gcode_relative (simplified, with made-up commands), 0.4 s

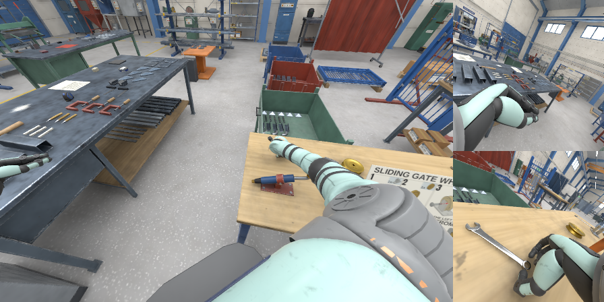R 438 -629 2, 24 -7 -97, -27 -96 0, 16, tips 14 19 90, 14 59 91, 5 36 62. L 522 256 381, 47 -83 -31, -87 -50 0, 0, tips 12 -34 104, 20 -40 105, 5 -41 105. Base. Head -29 46. Camera 67 -39 683, 61 -33 -72, -48 -88 0

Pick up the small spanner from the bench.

T1 G91 G1 X-0.3 Y-0.5 Z-7.3 A0.0 B0.0 C0.0 S16.7
